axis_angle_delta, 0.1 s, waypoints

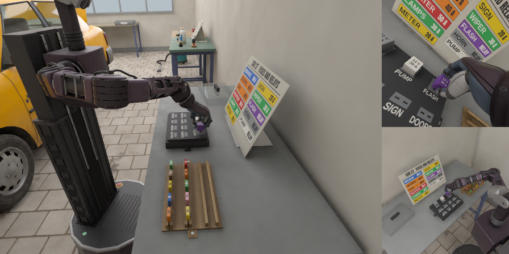R 542 -1 75, 0 0 -100, 96 29 0, 23, tips 12 20 104, 20 56 105, 5 56 106, -8 35 47, -18 36 43. Base. Camera 698 -755 526, -22 83 -51, 97 24 -2

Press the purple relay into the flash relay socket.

position: 0.1 -0.2 -1.0; rotation: -0.98 -0.11 0.18 0.6; gripper: 0.9; thumb: 0.1 1.4 -0.3; index: -0.1 -0.6 -0.2; middle: -0.1 -0.9 -0.3; ring: 0.0 0.0 0.0; little: 0.0 0.0 0.0
base: 0.0 0.0 0.0
